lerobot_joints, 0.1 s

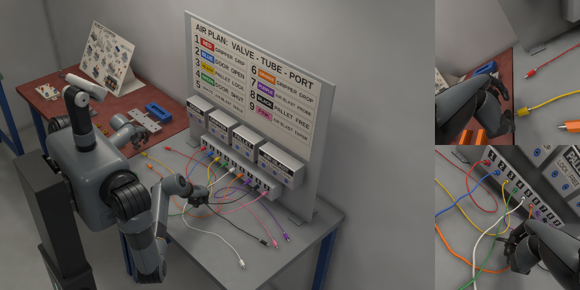R joints -1 13 -50 111 -24 -77 49, 441 -31 37, 3 -7 -100, 100 5 2, 0, tips 14 51 103, 23 40 103, 6 45 63, -14 43 56. L joints -15 15 9 115 5 -68 23, 449 436 48, 1 -1 -100, -89 -46 0, 9, tips 17 -28 107, 26 -64 109, 6 -44 75, -13 -40 67. Torso joints 762. Base. Camera -334 -1164 1485, 47 61 -63, 79 -61 0
{"right_j1.pos": -1.4, "right_j2.pos": 13.4, "right_j3.pos": -50.2, "right_j4.pos": 111.2, "right_j5.pos": -23.9, "right_j6.pos": -77.3, "right_j7.pos": 48.6, "right_grip.pos": 0, "right_thumb_x.pos": 13.9, "right_thumb_y.pos": 51.2, "right_thumb_z.pos": 103.2, "right_index_x.pos": 23.4, "right_index_y.pos": 39.7, "right_index_z.pos": 103.3, "right_middle_x.pos": 5.6, "right_middle_y.pos": 45.1, "right_middle_z.pos": 62.9, "right_ring_x.pos": -13.5, "right_ring_y.pos": 42.5, "right_ring_z.pos": 56.5, "left_j1.pos": -14.7, "left_j2.pos": 15.3, "left_j3.pos": 9.1, "left_j4.pos": 115.3, "left_j5.pos": 4.6, "left_j6.pos": -68.0, "left_j7.pos": 23.4, "left_grip.pos": 9, "left_thumb_x.pos": 17.0, "left_thumb_y.pos": -28.4, "left_thumb_z.pos": 107.1, "left_index_x.pos": 25.5, "left_index_y.pos": -64.1, "left_index_z.pos": 109.0, "left_middle_x.pos": 5.6, "left_middle_y.pos": -43.6, "left_middle_z.pos": 74.8, "left_ring_x.pos": -13.1, "left_ring_y.pos": -40.2, "left_ring_z.pos": 66.6, "t1.pos": 762.4, "forward.pos": 0.0, "left.pos": 0.0, "turn_left.pos": 0.0}

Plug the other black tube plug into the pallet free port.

{"right_j1.pos": -1.3, "right_j2.pos": 13.1, "right_j3.pos": -53.3, "right_j4.pos": 110.9, "right_j5.pos": -25.2, "right_j6.pos": -77.7, "right_j7.pos": 50.0, "right_grip.pos": 0, "right_thumb_x.pos": 20.6, "right_thumb_y.pos": 61.5, "right_thumb_z.pos": 96.5, "right_index_x.pos": 22.5, "right_index_y.pos": 30.7, "right_index_z.pos": 95.3, "right_middle_x.pos": 5.6, "right_middle_y.pos": 45.2, "right_middle_z.pos": 62.9, "right_ring_x.pos": -13.4, "right_ring_y.pos": 42.2, "right_ring_z.pos": 56.7, "left_j1.pos": -14.7, "left_j2.pos": 15.3, "left_j3.pos": 9.1, "left_j4.pos": 115.3, "left_j5.pos": 4.6, "left_j6.pos": -67.9, "left_j7.pos": 23.3, "left_grip.pos": 9, "left_thumb_x.pos": 16.8, "left_thumb_y.pos": -28.1, "left_thumb_z.pos": 107.4, "left_index_x.pos": 25.7, "left_index_y.pos": -63.6, "left_index_z.pos": 108.5, "left_middle_x.pos": 5.6, "left_middle_y.pos": -43.7, "left_middle_z.pos": 74.4, "left_ring_x.pos": -13.2, "left_ring_y.pos": -40.2, "left_ring_z.pos": 66.2, "t1.pos": 762.8, "forward.pos": 0.3, "left.pos": 0.0, "turn_left.pos": 0.0}
